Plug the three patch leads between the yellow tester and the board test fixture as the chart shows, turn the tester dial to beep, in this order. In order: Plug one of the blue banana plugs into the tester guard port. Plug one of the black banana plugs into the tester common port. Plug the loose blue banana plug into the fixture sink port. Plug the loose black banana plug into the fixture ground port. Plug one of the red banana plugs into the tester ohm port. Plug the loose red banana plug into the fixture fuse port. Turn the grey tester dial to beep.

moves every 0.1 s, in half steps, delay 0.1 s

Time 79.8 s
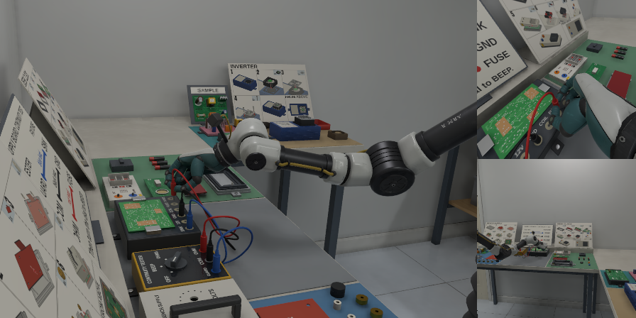C517 R468603503449575457435499576002t517534606i519557608m507545563r490543556l478541551e589581498

hold
hold
hold
hold
hold
R504494499
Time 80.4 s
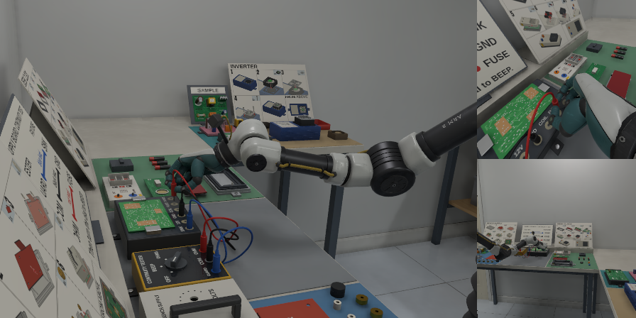C517 R468604504449575457435499576002t518534606i519557608m507545563r490543556l478541551e590581498

hold
hold
hold
R502500498497500503500
R504504499493500505500
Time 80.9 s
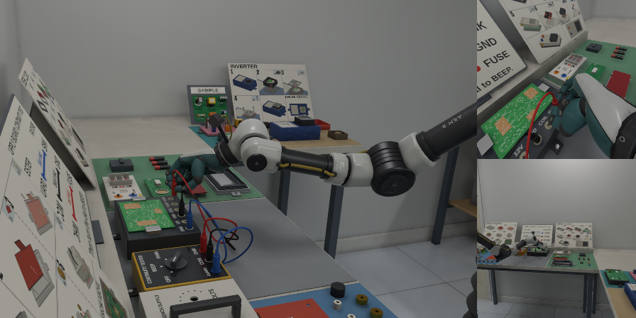C517 R468604504449575457435499576002t518534606i519557608m507545563r490543556l478541551e590581498

R504508499493500505500
R504504499
R504504499
R502504498
R502504498
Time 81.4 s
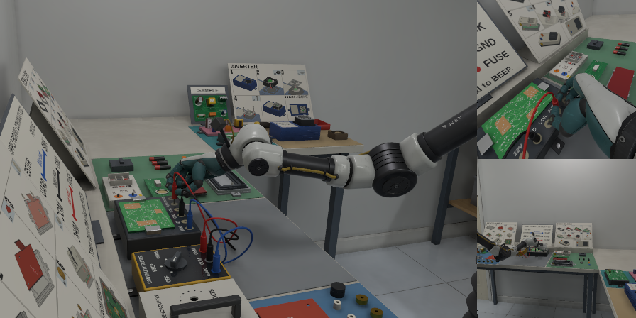C517 R469606504447572455435500576002t518534606i519557608m507545563r490543556l478541551e591582499

R502504498
hold
hold
Rt500506498
Rt500507497i500494497
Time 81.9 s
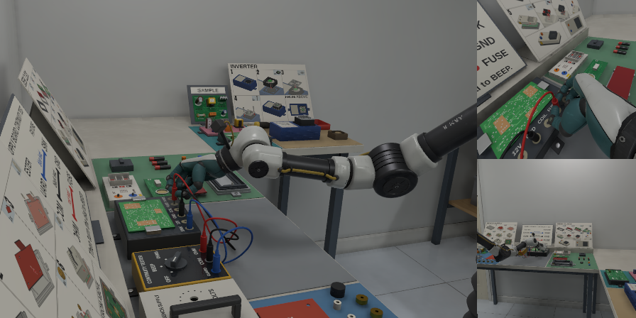C517 R469607504447572455435500576002t518534606i519557608m507545563r490543556l478541551e591582499

Rt500508497i501493497
R502502498t501513493i502488493m500500501r500500501l500500501
R502506498502500500500t502521487i504481487
R504512499t503524484i504478483
R504516501r500500499
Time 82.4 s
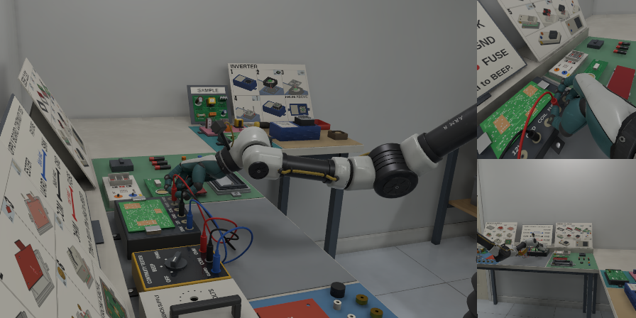C517 R469607503447572455435499576001t518534606i521556608m507545564r490543557l478541552e591582498

R504520501502500500500m500500499l500500499
R504520499t503525483i505478484
R507524497
R505526497500502498500
R504526499
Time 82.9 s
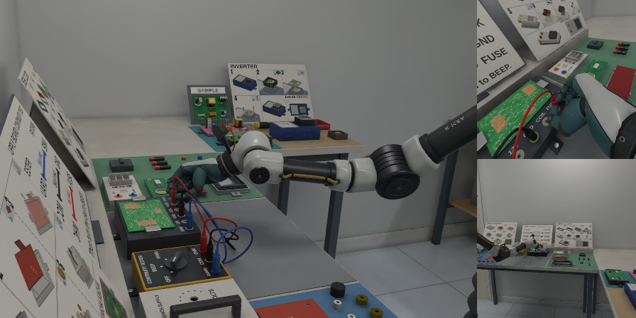C517 R469609504446571456435497576001t521534607i519556608m507545563r490543556l478541551e592583498

R502524498502500498500
R505518497
hold
hold
R502508498t499520488i504483489
R502500498t499507497i501493497
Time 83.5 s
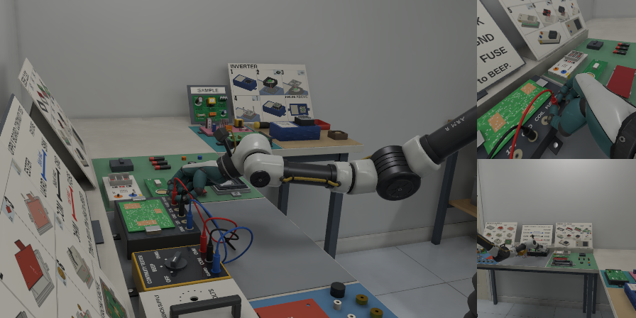C517 R469610504445572457435496576001t521534607i519556608m507545563r490543556l478541551e592583498

R500496498t500499500i500501500
R500494498t500497500i499503500
R502492498t500495500i499506500
R502490498t499492501i499509500m500499505r500500503l501499504
R509478504t497495500i499506500m500499506r500499504l501499503
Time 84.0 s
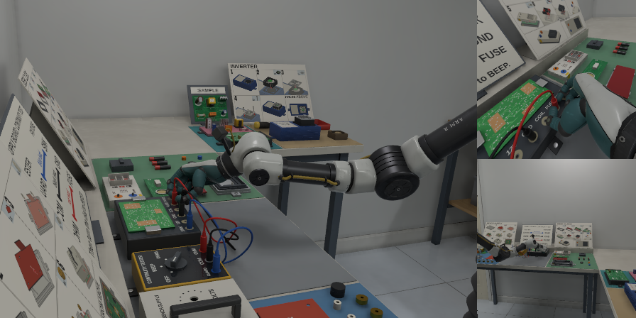C517 R469609504446572457435497576008t521530607i518560608m507545563r490543556l478541551e592583498

R518462510t497500500m500500506r500498507l501498506
R530430521t498503499m500500506r500499504l500499503
R535402526m499499505r500501503l500500503
R533382526r500500502l500500502
R529384519500500500500r500500502
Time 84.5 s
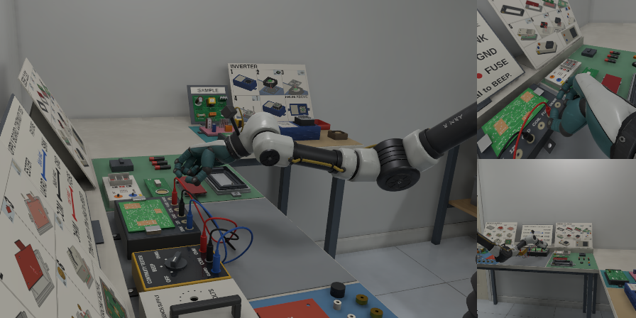C517 R474596508446572457435496576010t518529607i517565608m506543573r490542563l478540557e596581507

R520404511m500500501
R513432505r500499501l501500501
R506466501r500499501
hold
Rr500500501l500500501
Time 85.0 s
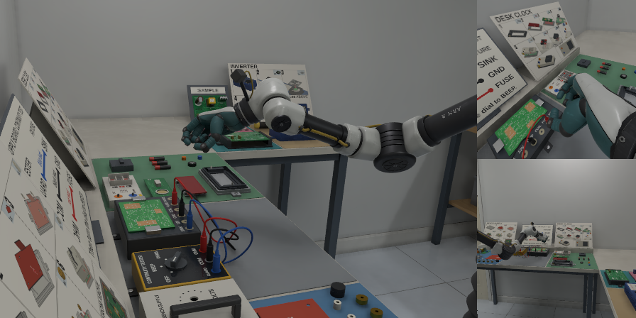C517 R477579510446572457435496576010t518529606i517565608m506543574r490540565l479539559e597574517

R502496498
hold
B501499505
B504498519
B507496537
B510494551
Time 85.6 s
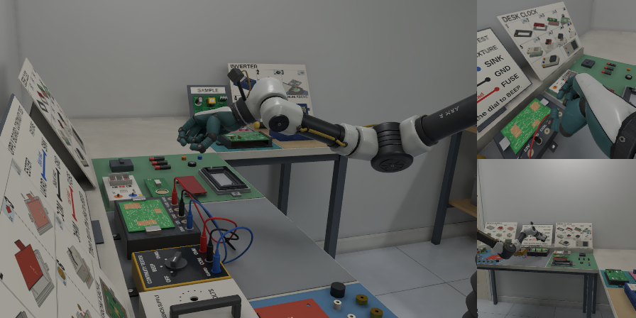C517 R474579504447572455432496574010t518529606i517565608m506543574r490541566l479539560e594573516

B511494555
B510495547
B506496532
hold
hold
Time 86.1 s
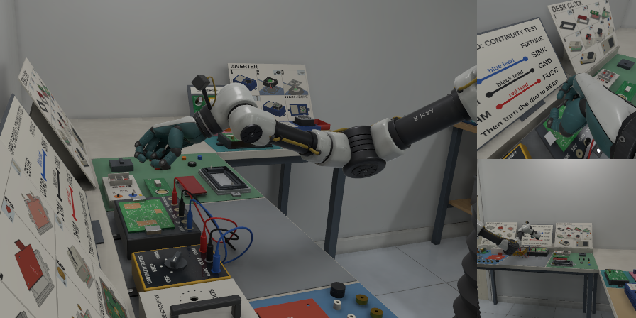C517 R458580475455572448422497562010t518529606i517565608m506543574r490541566l479539560e575573504

hold
hold
hold
hold
hold
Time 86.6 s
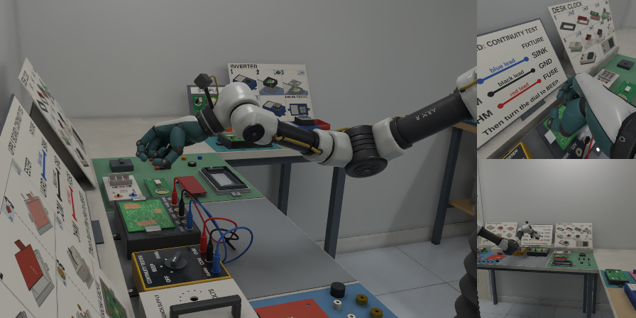C517 R459579476455572448422496563010t518529606i517565608m506543574r490541566l479539560e575573504

hold
hold
R509498488507498497500
R514502474515494495500
R522512445529488488500
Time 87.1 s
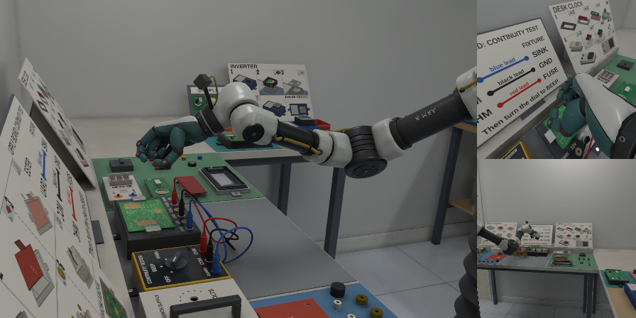C517 R460580475456574449422496562010t518529606i517565608m506543574r490541566l479539560e575574503

R531522425541482482500
R539532406548476478500
R542536401548472476500
R545540397549468474500
R546542400547466473500
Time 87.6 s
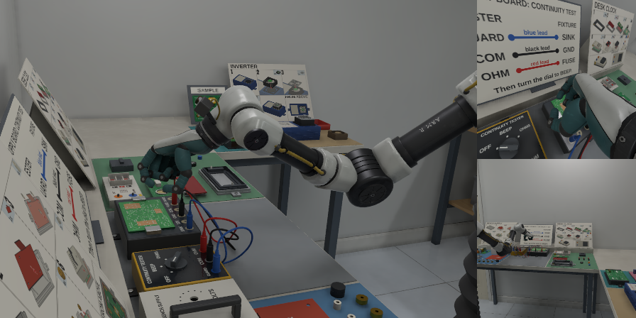C517 R468587456476593472411491545010t518529606i517565608m506543574r490541566l479539560e571581482

R548546400542464474500
R547548408538464476500
R535544432529472482500
R523534460517484489500
R511520486
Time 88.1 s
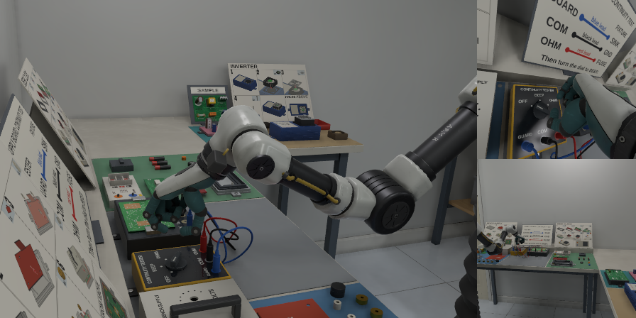C517 R478599437499600499402499518010t518529606i517565608m506543574r490541566l479539560e573584455

hold
R502498500500500500500
hold
hold
R503506497
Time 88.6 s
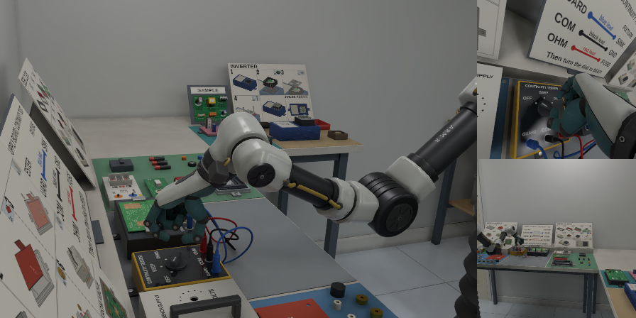C517 R478601436500600500401500517010t518529606i517565608m506543574r490541566l479539560e573584453

R503518497
R502530498
R502532498
R502528498500498500500
R502522498
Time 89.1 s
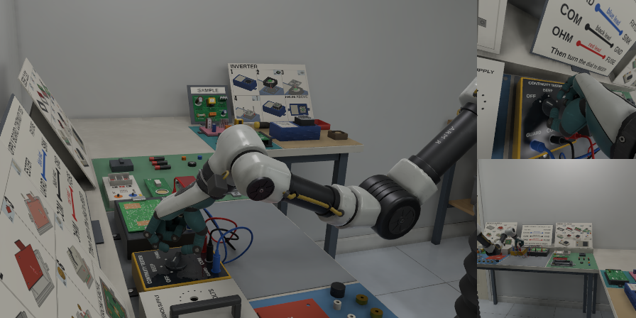C517 R478607436500600500401500517010t518529606i517565608m506543574r490541566l479539560e575586454

R502512500
R502506500t500505500i501495500
hold
Ri501495500
Ri501495500
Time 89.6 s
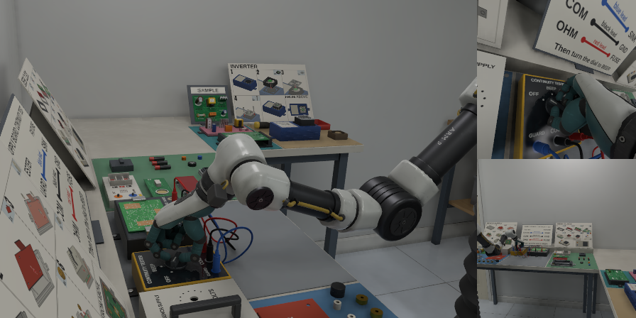C517 R478610436500600500401500516004t518533606i518561608m506543574r490541566l479539560e576587454

Rt499496500i500495500
Rt500496500i500495500
Ri500495500
Rt500500499i500499500
Rt500507497i501495496m500500499r500500499l500500499
Rt502515493i503488491m500500497r500500497l500500497
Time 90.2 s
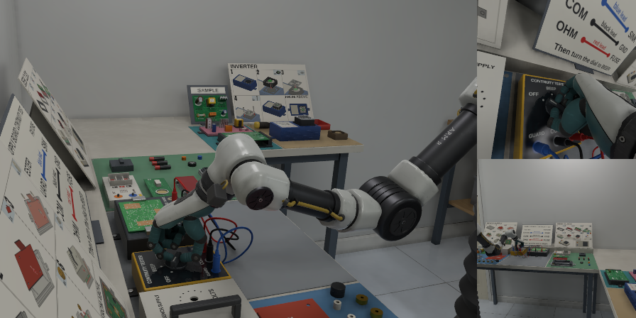C517 R478610436500600500401500516004t518530606i519555609m506543574r490541566l479539560e576586454

Rt503521489i505481485l501500497
Rt503521488i505480484m500500497r500500497
R504496499500502500500t503522487i506477483m500500497r500500497l501501498
R502496498500512500500m500500497l501500498
R502498498500522500500m500500497r500500497l500500498
